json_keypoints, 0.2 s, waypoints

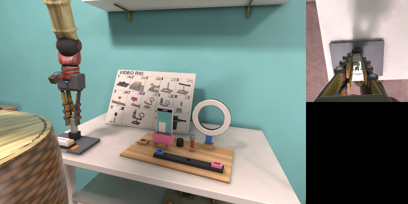R 495 114 893, 1 0 -100, -3 -100 0, 19. Camera -148 -388 1142, 94 27 -22, 28 -96 3
{"arm": {"points": [494.5, 113.9, 1013.3, 495.9, 133.1, 893.2, 494.5, 94.1, 893.3]}}

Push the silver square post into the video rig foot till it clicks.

{"arm": {"points": [493.0, 113.0, 1000.2, 494.4, 127.5, 880.1, 493.4, 98.2, 880.2]}}
